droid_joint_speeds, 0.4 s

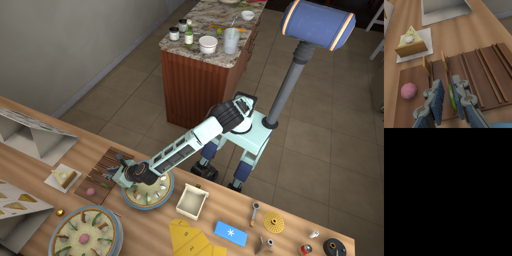R joints -12 51 -35 83 143 -36 97, 648 -314 73, 18 -76 -62, -97 -23 0, 17. Torso joints 301. Base. Camera 806 234 979, -51 -35 -78, -60 80 3

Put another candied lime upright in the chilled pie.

[0.01, 0.12, -0.01, 0.00, -0.02, 0.08, 0.10, 0.90, 0.000, 0.000, 0.000, 0.000]
